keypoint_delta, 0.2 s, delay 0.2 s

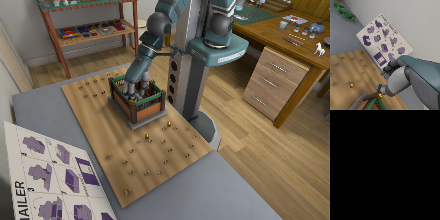R -70 442 515, -1 100 -1, -65 -2 -76, 26, tips 15 26 124, 24 68 125, 6 68 125. Base. Camera 653, 4 70 71, 100 -6 0

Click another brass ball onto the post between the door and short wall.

R500500500502500504496500497t500499500i500500500m500500500 B579500500
